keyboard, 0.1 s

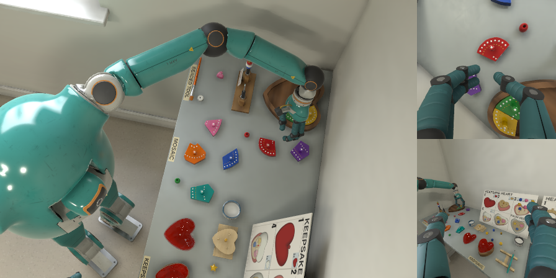R -250 1213 62, 92 7 38, 38 1 -93, 126, tips 0 -75 146, 12 74 147, -12 74 147. L 274 1515 613, -18 93 -32, -39 23 89, 22, tips 0 20 145, 12 -19 147, -12 -19 146. Base. Camera 1592, 2 93 36, 100 -2 0

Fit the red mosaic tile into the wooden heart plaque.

L> a3 f1 s5 i1 e3 l1
